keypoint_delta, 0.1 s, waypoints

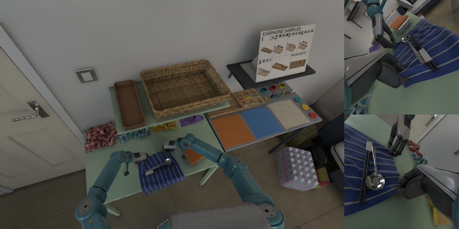R 37 1072 458, -4 100 0, -96 -4 28, 0, tips 16 45 122, 22 55 125, 5 53 123. L -129 1081 384, 3 100 2, -86 3 -52, 15, tips 16 -35 123, 21 -65 125, 4 -66 125. Base. Camera 1095, 5 81 58, 100 -6 0

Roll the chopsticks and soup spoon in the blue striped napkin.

R500500500499501500499501501t502519491i498485494m500495498 L499503499513500508487501492t502486495i499510497m500506498 B500500500
